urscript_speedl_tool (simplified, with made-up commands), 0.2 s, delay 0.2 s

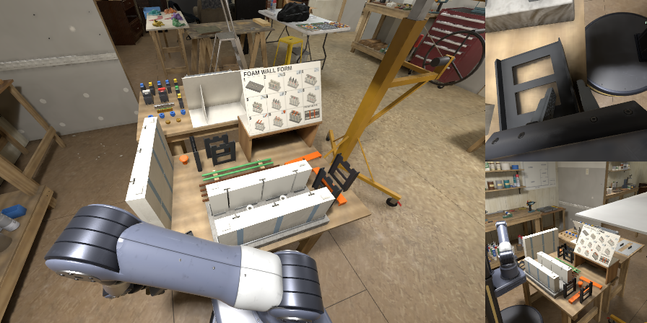R -237 801 192, 48 82 31, 54 1 -84, 40. Base. Head -20 47. Camera 821, 0 73 68, 100 0 0

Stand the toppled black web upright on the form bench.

speedl(in_tool([-0.002, 0.001, 0.006, 0.00, 0.00, 0.00]), a=5)
rq_move(162)
set_base([0.000, 0.000, 0.00])
set_head([0.00, 0.00])
